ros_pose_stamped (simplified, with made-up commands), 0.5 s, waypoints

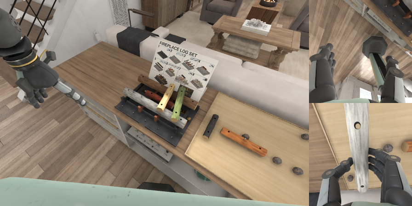R 283 -687 118, 1 -1 -100, 54 84 0, 32, tips 0 -25 144, 23 25 146, 0 24 147, -23 24 147. L 376 342 382, 0 0 -100, 0 -100 0, 126, tips 0 76 145, 23 -74 147, 0 -74 147, -23 -74 147. Base. Camera 127 5 732, 60 5 -80, 8 -100 0
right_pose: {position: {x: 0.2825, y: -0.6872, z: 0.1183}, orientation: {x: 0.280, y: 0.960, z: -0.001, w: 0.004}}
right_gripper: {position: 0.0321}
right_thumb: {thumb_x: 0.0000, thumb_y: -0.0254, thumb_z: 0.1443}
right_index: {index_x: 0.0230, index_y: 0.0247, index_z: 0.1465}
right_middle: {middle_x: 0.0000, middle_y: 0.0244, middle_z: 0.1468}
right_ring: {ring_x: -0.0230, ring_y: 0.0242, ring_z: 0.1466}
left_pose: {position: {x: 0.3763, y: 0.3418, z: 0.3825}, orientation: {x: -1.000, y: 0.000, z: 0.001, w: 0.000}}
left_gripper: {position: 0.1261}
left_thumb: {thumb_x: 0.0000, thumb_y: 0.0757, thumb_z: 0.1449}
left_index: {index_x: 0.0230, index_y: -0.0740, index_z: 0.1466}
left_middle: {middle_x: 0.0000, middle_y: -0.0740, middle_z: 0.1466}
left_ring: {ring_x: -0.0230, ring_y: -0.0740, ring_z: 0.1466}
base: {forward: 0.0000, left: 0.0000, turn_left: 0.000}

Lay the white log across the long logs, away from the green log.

right_pose: {position: {x: 0.2867, y: -0.6796, z: 0.1221}, orientation: {x: 0.283, y: 0.959, z: 0.003, w: 0.002}}
right_gripper: {position: 0.0171}
right_thumb: {thumb_x: 0.0000, thumb_y: 0.0050, thumb_z: 0.1306}
right_index: {index_x: 0.0230, index_y: 0.0068, index_z: 0.1406}
right_middle: {middle_x: 0.0000, middle_y: 0.0065, middle_z: 0.1410}
right_ring: {ring_x: -0.0230, ring_y: 0.0063, ring_z: 0.1406}
left_pose: {position: {x: 0.3758, y: 0.3415, z: 0.3828}, orientation: {x: -1.000, y: 0.000, z: 0.001, w: 0.000}}
base: {forward: -0.0001, left: 0.0000, turn_left: 0.000}
